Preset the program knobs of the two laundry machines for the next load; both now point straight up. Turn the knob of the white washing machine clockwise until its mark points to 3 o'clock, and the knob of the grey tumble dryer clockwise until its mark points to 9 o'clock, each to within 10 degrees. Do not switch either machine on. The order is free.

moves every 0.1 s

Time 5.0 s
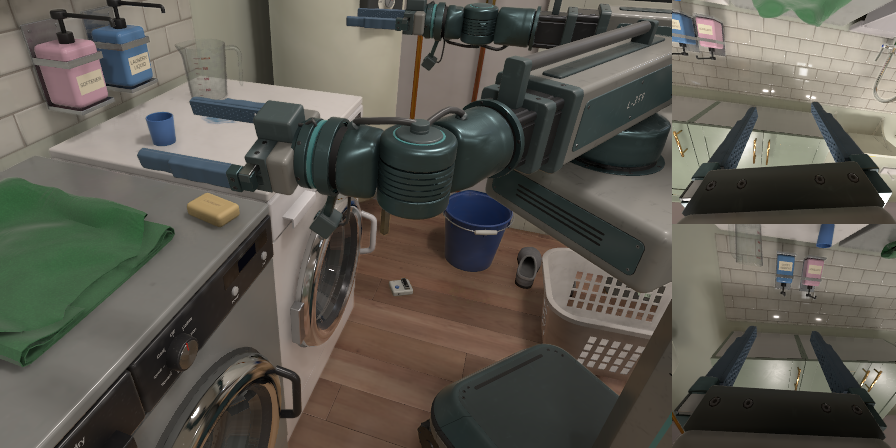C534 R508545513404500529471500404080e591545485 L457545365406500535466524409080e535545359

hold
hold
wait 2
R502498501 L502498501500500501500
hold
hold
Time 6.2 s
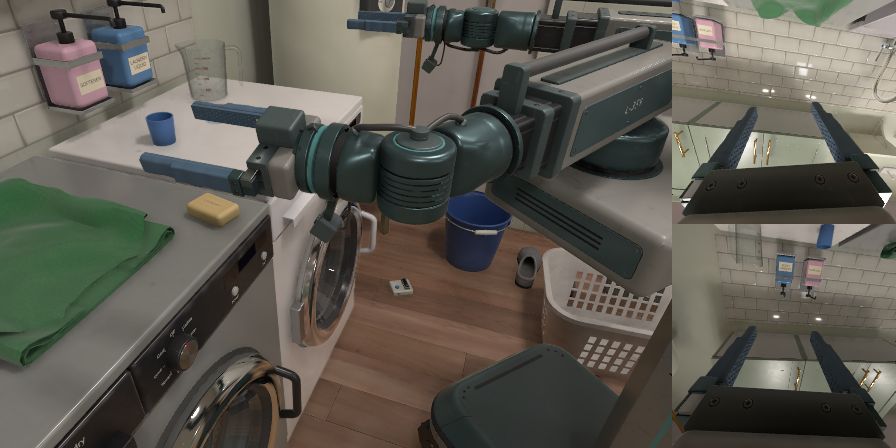C534 R508547513404500529471500404080e592546485 L457547365406500535466523409080e535546359

R501514500e500515500 L501513500e500515500
R501517500e500519500 L501517500e500519500
R501520500e500521500 L501521500e500521500
R501524501e500522500 L501524501e500522500
R501527501e500522500 L501526501e500522501
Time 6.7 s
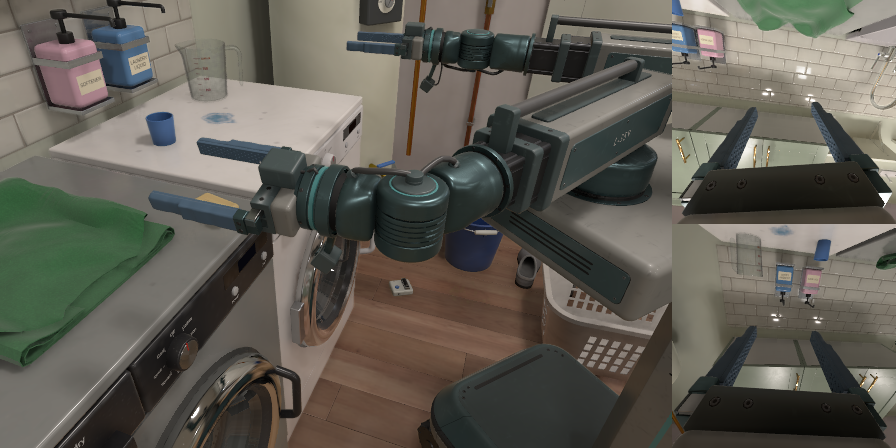C534 R508559513404501529471500404080e592557485 L457559365406501535466523409080e535557359

R501527501e500522500 L501527500e500522500
R501525500e500522500 L501525500e500522500
R501523500e500522499 L502523500e501522500
R501523500e500522500 L502523501e501522501
R501523500e500522500 L501523500e500522500
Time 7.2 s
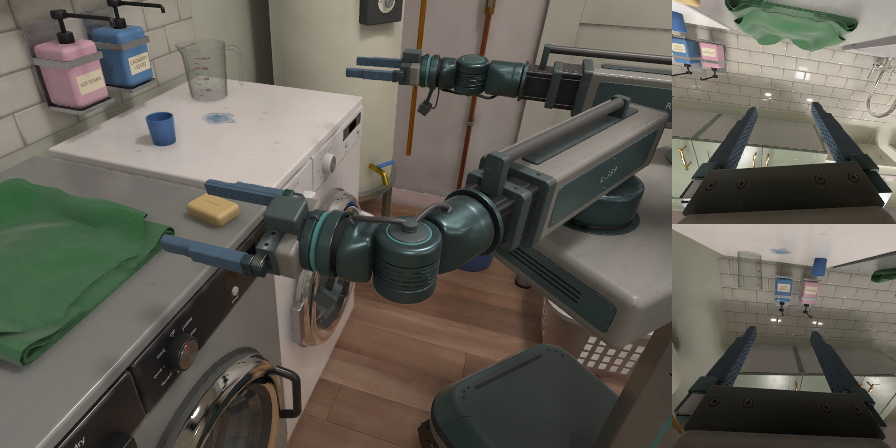C534 R508572513404501529471500404080e592569485 L457572365406501535466523409080e535569359

R501523500e500522500 L501523500e500522500
R501523501e500522500 L501523500e500522500
R501523501e500522500 L501523501e500522501
R501524501e500522500 L501524501e500522501
R501524500e500522500 L501524500e500522500
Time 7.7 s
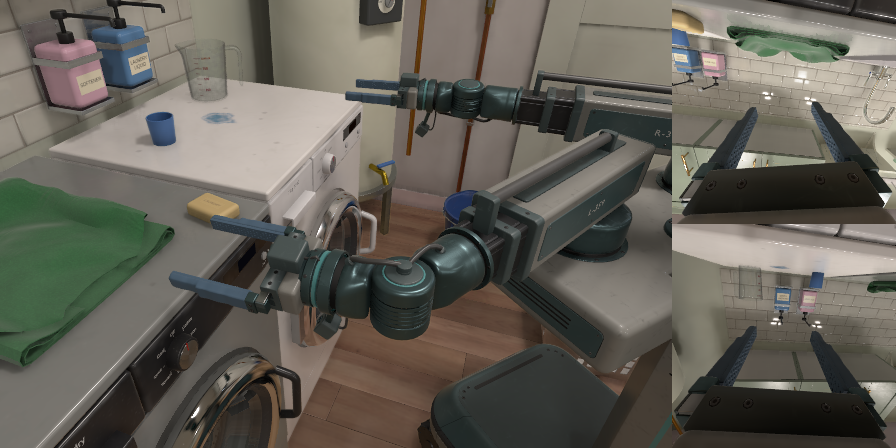C534 R508584513404502529471500404080e592582485 L457584365406501535466523409080e535582359

R502524500e500522500 L501524500e500522500
R501524500e500522500 L501524500e500522500
R501524501e500522500 L501524501e500522501
R501524501e500522500 L501524501501500502500e500522500
R501523500e500522500 L501523500e500522500
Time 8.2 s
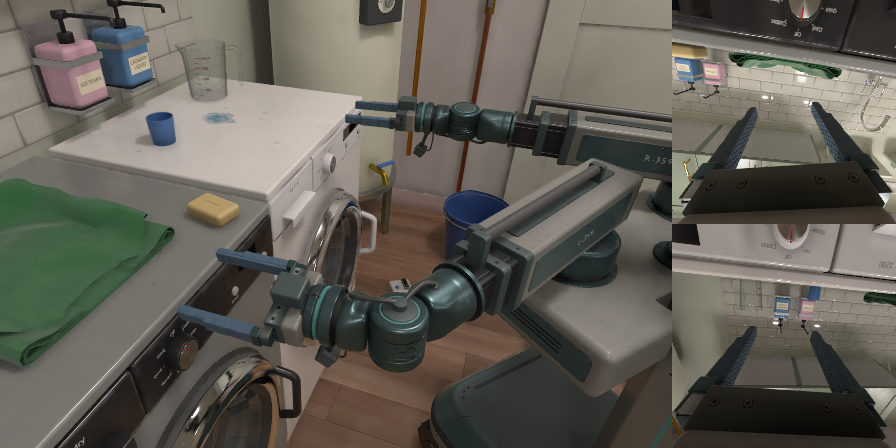C534 R508597513404502529471500404080e592594485 L457597365406502535466523409080e535594359

R501523500e500522499 L501523500e500522500
R501523500e500522500 L501523500e500522500
R501523501e500522500 L501522501e500522500
R501523501e500522500 L501523500e500522500
R501524500e500522500 L501524500e500522500
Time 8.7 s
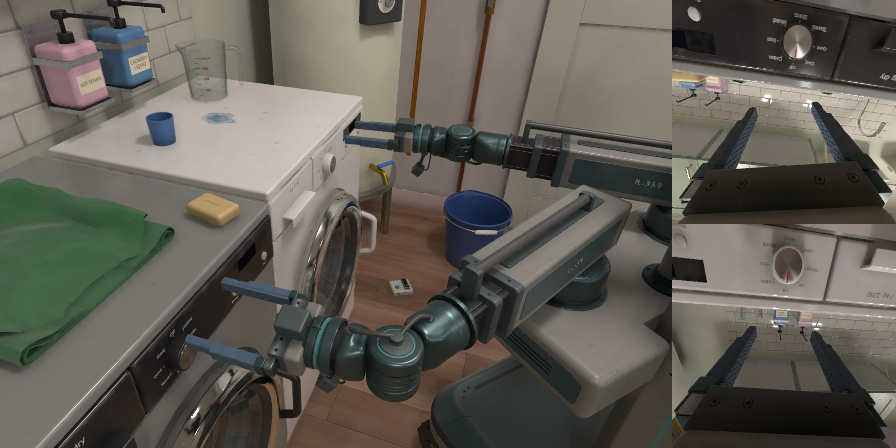C534 R508609513404502529471500404080e592607485 L457609365406501535466524409080e535607359

R501523500e500522499 L501523500e500522500
R501524500e500522500 L501524501e500522500
R501524500e500522500 L501524501e500522500
R501523500e500522500 L501523500e500522500
R501522501e500522500 L501522500e500522500
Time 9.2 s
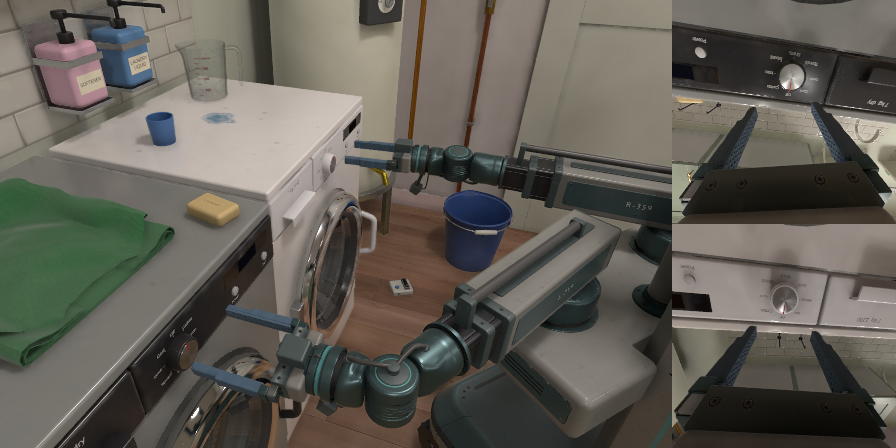C534 R509622513404502529471500404080e592619485 L457622365406501535466524409080e535619359

R501521501e500522500 L501521500e500522500
R501519500e500522500 L500518500e500522500
R501515500e500519500 L500515500e500519500
R501511500e500513500 L501511501e500513500
R501506501e500508500 L501506501e501508501
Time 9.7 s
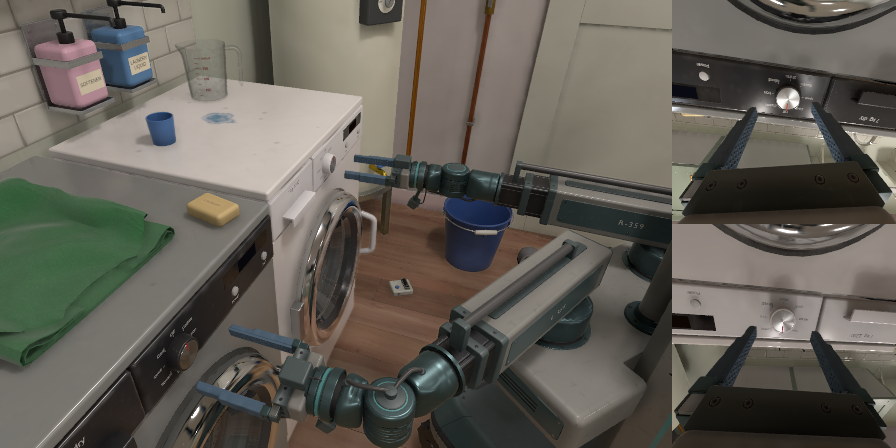C534 R509630513404500529471500404080e592630485 L457630365406500535466524409080e535630359

hold
R500499500 L501499500
hold
R501499500
hold
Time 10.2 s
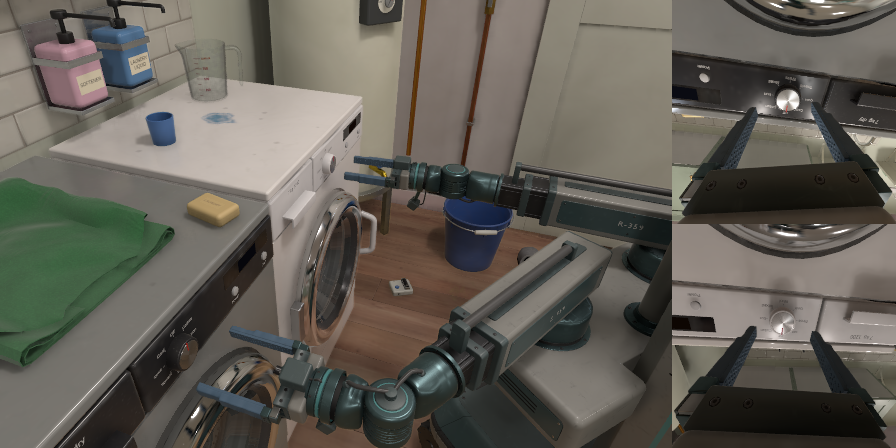C534 R509631513404500529471500404080e592630485 L457631365406500535466524409080e535630359

R501499501500500500495 L500499500500500500495
R495499502 L495499500
R487499504500500500495 L487498501500500500495
R481499506 L481498503
R478498507 L478498505
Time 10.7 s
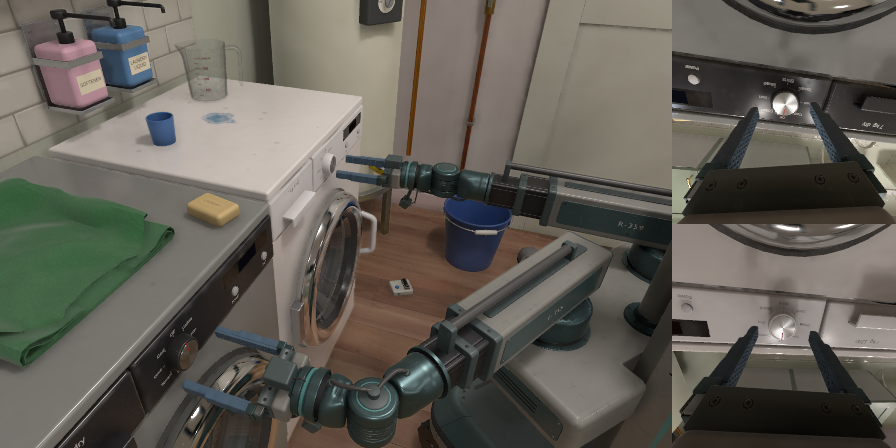C534 R502631515404500529471500404075e587631487 L451631366406500535466524409075e531631359

R480498507500500501495 L481498505500500501495
R484499506 L484498505
R490499505500500500495 L490498504
R494499503 L495499503
L498499502500500500500
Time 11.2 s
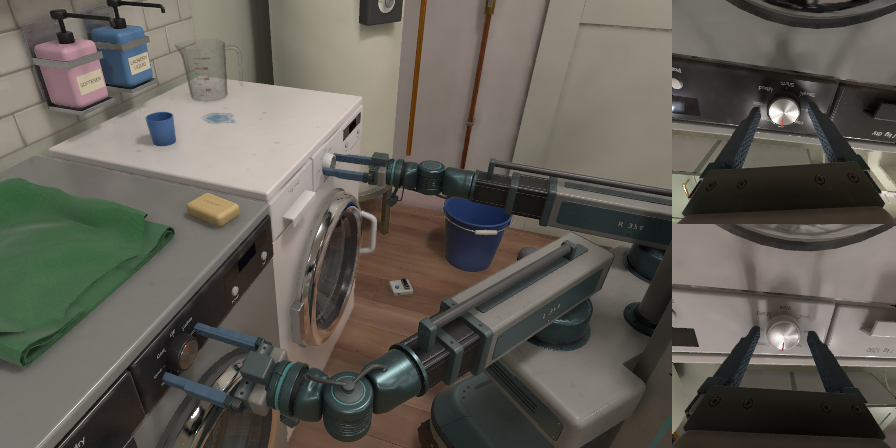C534 R495631518404500529471500404070e579631490 L444631368406500535466523409070e524631360

hold
L501498500500500500497
L501498500500500500497
hold
R501499500500500500497
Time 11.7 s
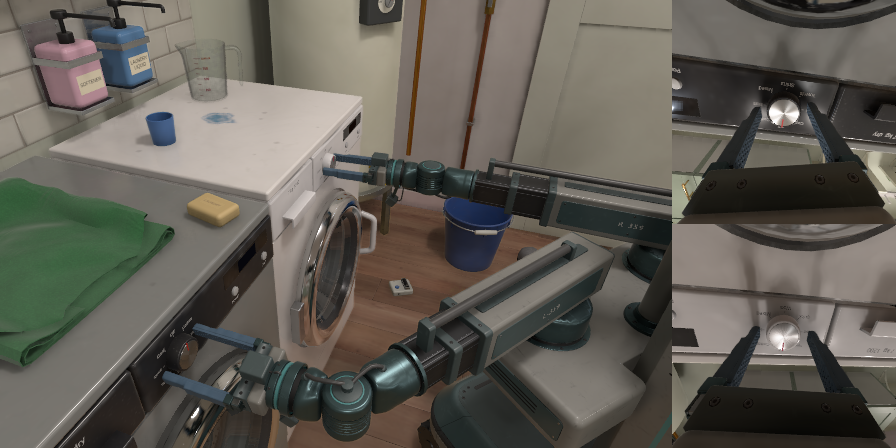C534 R496631518404500529471500404070e579631490 L444631368406500535466524409067e524631360

R501499500500500500497
hold
hold
R500498501500500500495 L501498500500500500495
hold
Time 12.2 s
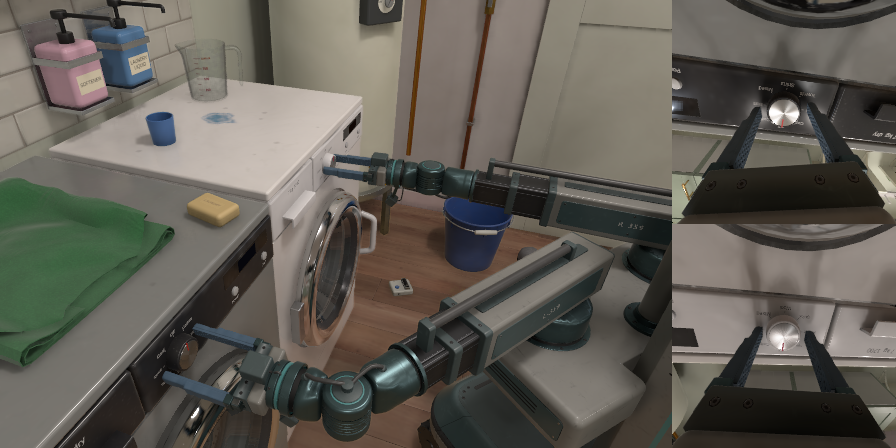C534 R495631518404500529471500404062e579631490 L444631368406500535466524409067e524631360

R501499500500500500495 L501498500500500500495
R501499500
R501499500500500500495 L501498500500500500495
hold
R501499500500500500495 L500499500500500500495
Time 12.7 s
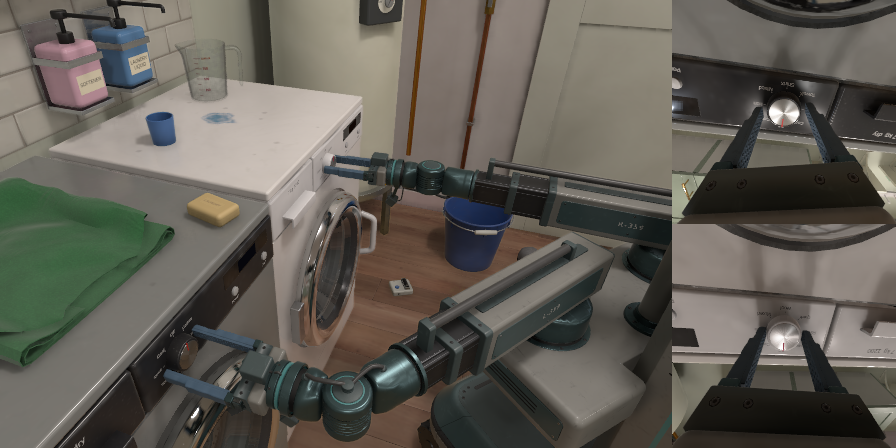C534 R496631518404500529471500404051e579630490 L444631368406500535466524409062e524630360

hold
R500498499500499501495 L501498500500500500495
L501498501
L501498500500500500495
L501498500
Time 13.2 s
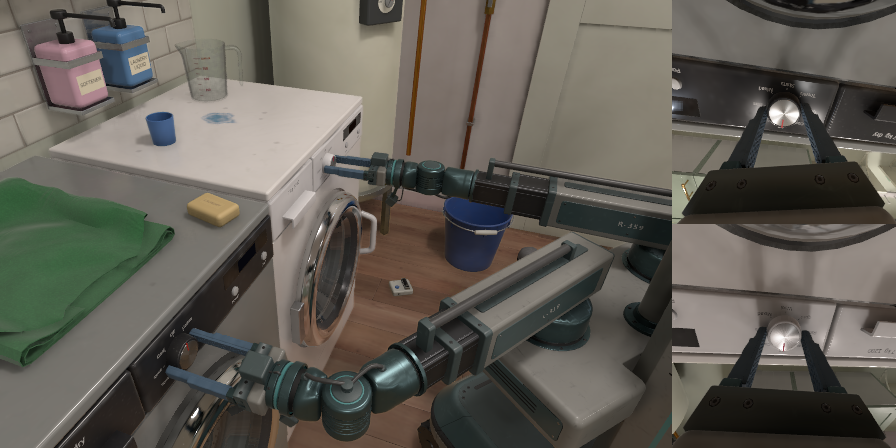C534 R496631518404500529471500404051e579631490 L444631368406500535466524409050e524631360

L501498500500500500495
hold
R501498499499499501500 L501498500497500502500
R501498499496499501500 L501498500487500505500
R501498499492499503500 L501498500476500509500
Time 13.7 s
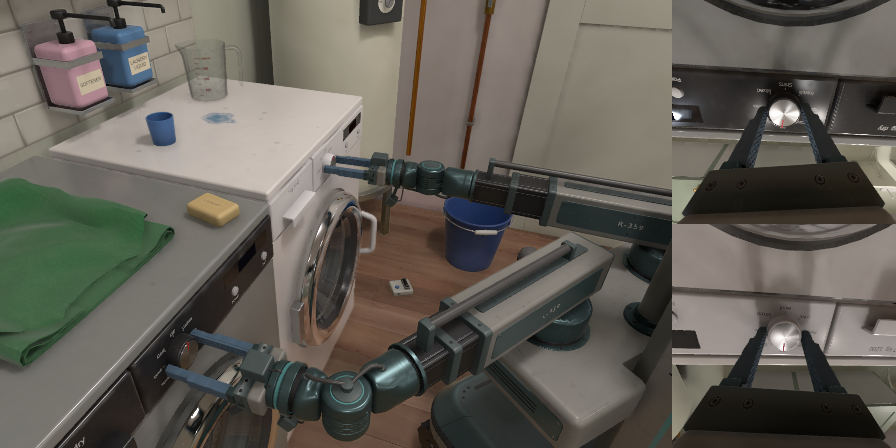C534 R496631518404500529471496404051e579631490 L444631368406500535465511407050e524631360

R500498499488499504500 L501498500465500513500
R500498499485499505500 L501498500457500516500
R500498499483499505500 L501498500453500517500
R500498499483500505500 L501498500451500518500
R500498499483500505500 L501498500449500519500
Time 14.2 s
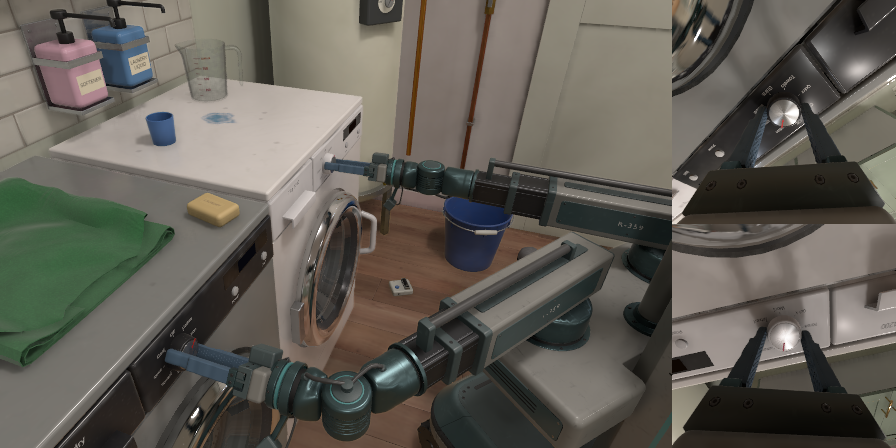C534 R496631518404500529473468409051e579631490 L444631368406500535475431432050e524631360

R500498499482500505500 L501498500449500519500
R500498499482500505500 L501498500449500519500
R500498499482500505500 L501498500449500519500
R500498499483500505500 L501498500449500519500
R500498499483501505500 L501498500450500518500
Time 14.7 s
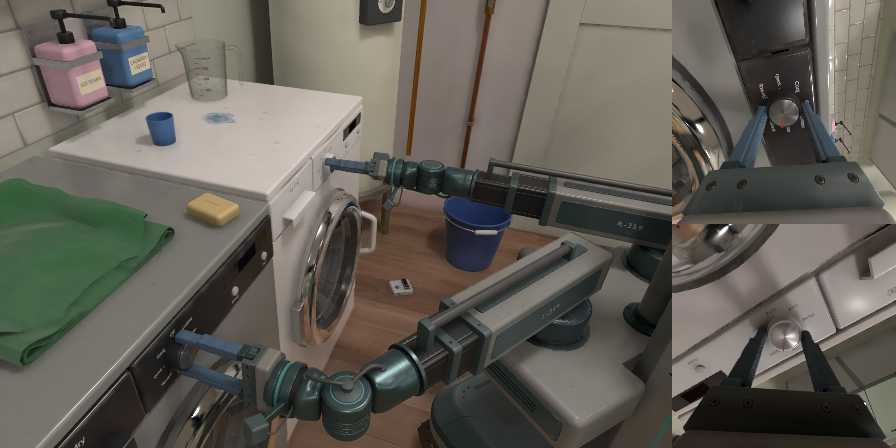C534 R496631518404500528478439424051e579631491 L444631368406500535507402518050e524631361

R500498499482501505500 L501498500450500518500
R500498499482501505500 L501498500449500519500
R501498499483501505500 L501498500450499518500
R501498498483501505500 L501498500449499519500
R501498498482501505500 L501498500449499519500
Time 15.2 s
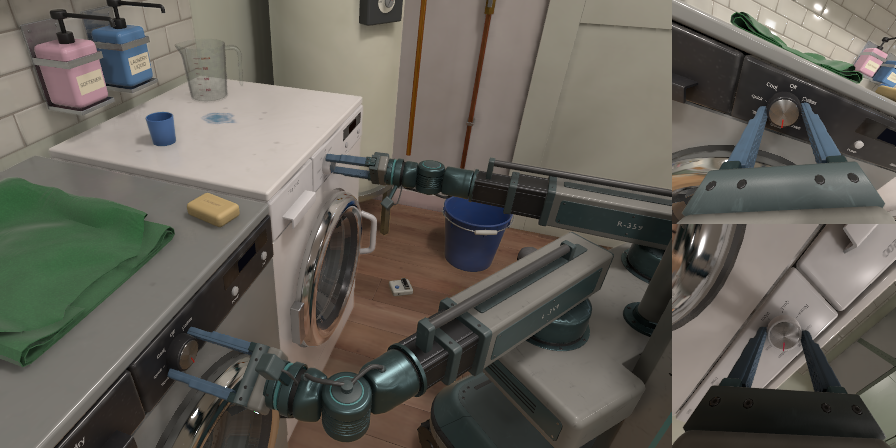C534 R496631518404500528484417446051e579631490 L444631368407500536533462586050e524631360

R501498498482500505500 L501498500449499519500
R501499498482500505500 L501498500450499519500
R501499498482500505500 L501498500450499519500
R501498498482501505500 L501498500450499519500
R501498497483501504500 L501498500450499518500
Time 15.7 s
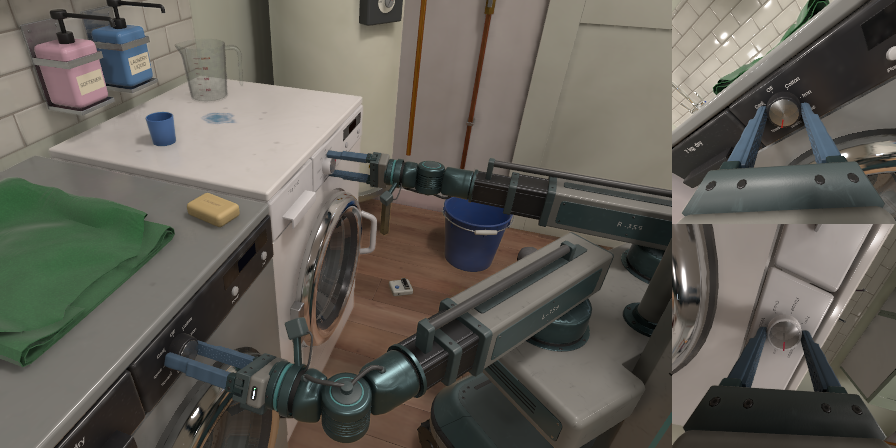C534 R495631518404499529493403475051e579631490 L444631368407500536529557577050e524631360

R501498497483500504500 L501498500452499518500
R501498497485499504500 L501498500456499516500
R501498497487499504500 L501498500464499514500
R501498497490499503529 L501498500473499510530
R501498496493500502500 L501498500485499506500
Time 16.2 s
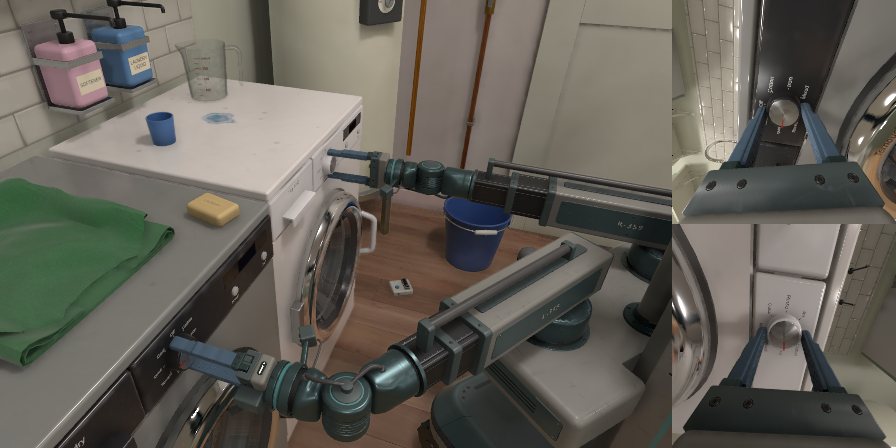C534 R495631519404500529499400497051e579631490 L444631368406500535509596525050e524631360

R501498496496500501500 L501498500494500503500
L501498500498500501500
hold
hold
hold
hold
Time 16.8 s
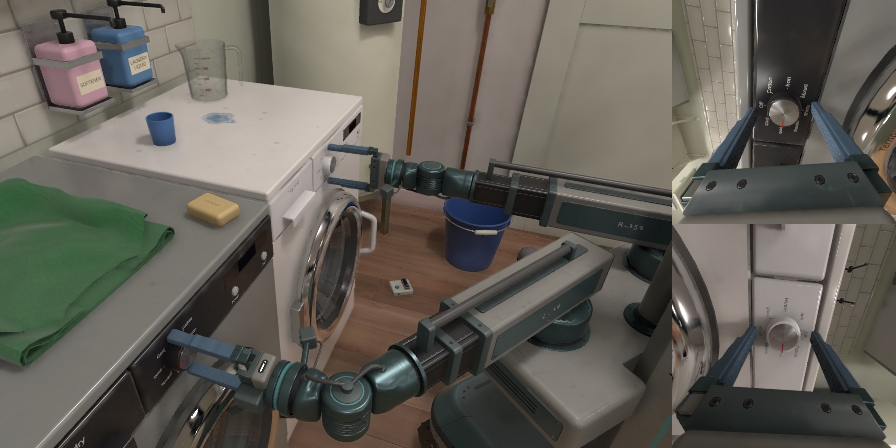C534 R495631517404500529500400500080e579631490 L444631368406500535508597522080e524631360

hold
R505499499 L506498498
R511499497 L511498497
R517498495 L517498495
R522498493 L521498493
R527499491 L527498490
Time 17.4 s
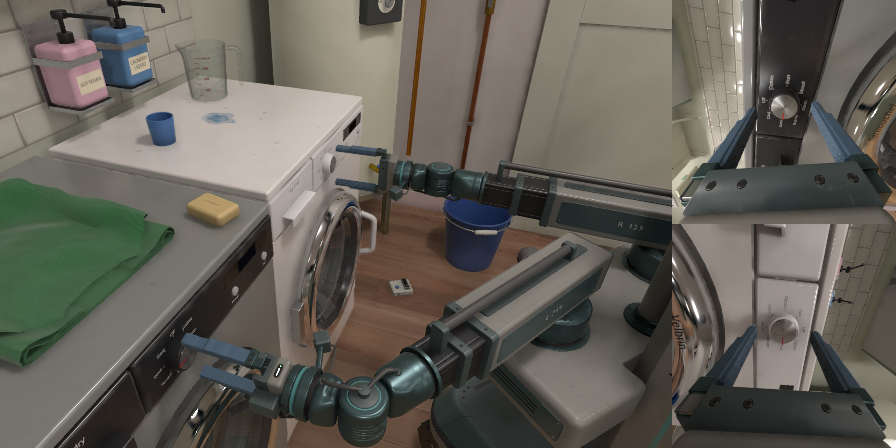C534 R502631515404500529500400500080e585631487 L450631365406499535508597522080e529631359

R530499490 L529498490
R524499491 L524499492
R516499494 L516499495
R508499497 L508499497
hold
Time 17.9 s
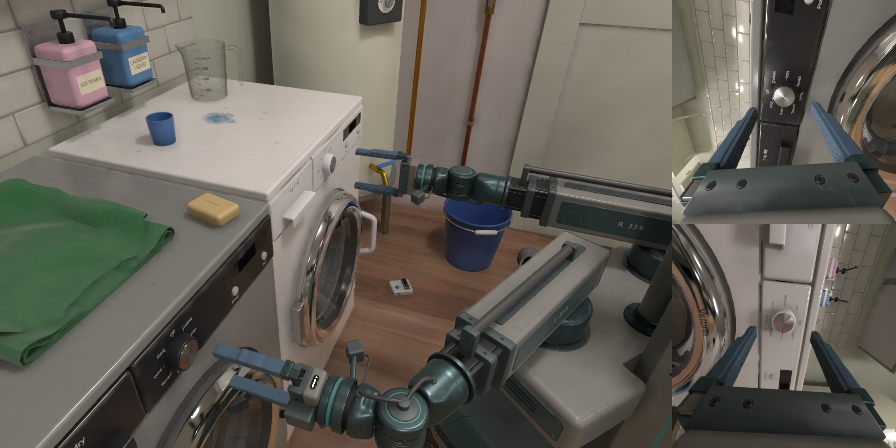C534 R512631511404500529500400500080e595631483 L461631361406500535508597522080e538631357

hold
hold
L501498501
hold
hold
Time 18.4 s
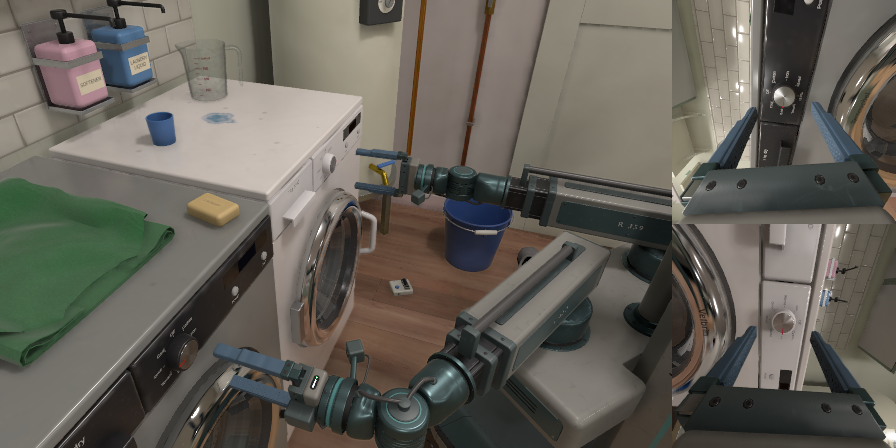C534 R512631511404500529500400500080e595631483 L461631361406500535508597522080e538631357

hold
hold
hold
hold
hold
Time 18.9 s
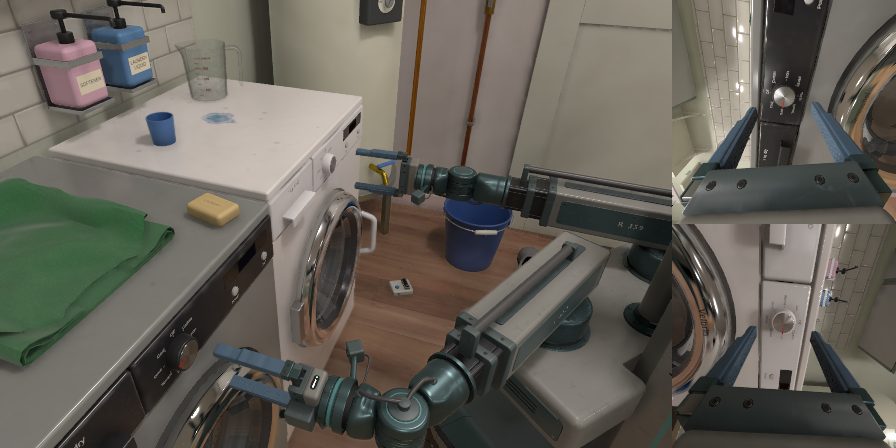C534 R512631511404500529500400500080e595631483 L461631361406500535508597522080e538631357

done
